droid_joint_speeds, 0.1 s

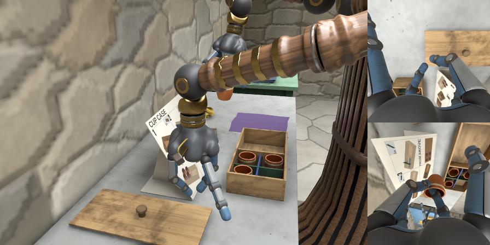R joints 23 108 -101 135 79 -65 -16, 470 57 320, 21 16 -96, -65 76 -1, 0, tips 0 -7 179, 116 0 177, -1 10 180, -116 0 177. L joints 87 90 -110 112 82 -71 -118, 515 555 167, 0 0 -100, 81 59 0, 13, tips 0 16 179, 145 0 158, 0 -16 178, -145 0 158. Torso joints 427. Base. Camera 420 1217 624, 16 -91 -38, -99 -16 -3

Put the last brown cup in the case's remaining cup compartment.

[-0.64, -0.29, -0.26, -0.10, -0.35, -0.14, 0.72, 1.00, 0.000, 0.000, 0.000, 0.000, 0.000, 0.000, 0.000, 0.000, 0.000, 0.000, 0.000, 0.000, 0.00, 0.00, 0.00, 0.01, -0.01, 0.00, 0.01, 0.94, 0.000, 0.000, 0.000, 0.000, 0.000, 0.000, 0.000, 0.000, 0.000, 0.000, 0.000, 0.000, 0.003, 0.000, 0.000, 0.00]
